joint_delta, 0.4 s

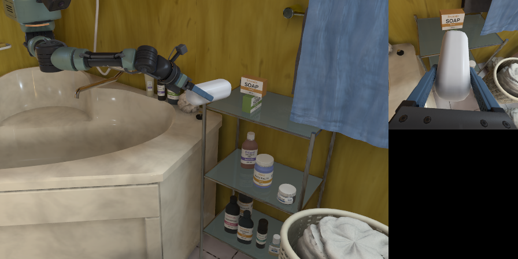R joints 18 95 -89 58 135 -58 124, 619 298 440, 7 80 -60, 100 -9 0, 63. Torso joints 408. Camera 1425 -414 884, -67 57 -47, 64 77 1

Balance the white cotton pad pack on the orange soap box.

R501497491503506508494498 T525
